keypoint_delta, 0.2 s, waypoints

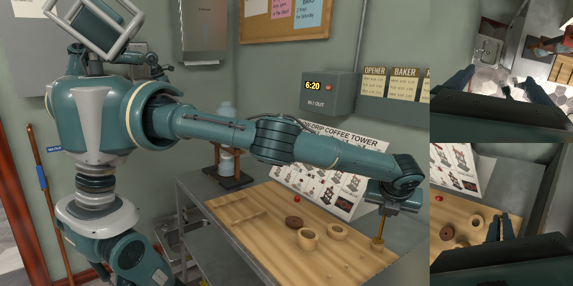R 456 422 599, 29 82 49, 86 0 -51, 7. L -237 219 1282, 29 95 8, 50 -8 -86, 110. Base. Camera 566, -1 33 94, 100 2 0

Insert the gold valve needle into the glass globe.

R499480500507501497495501504 B500500500
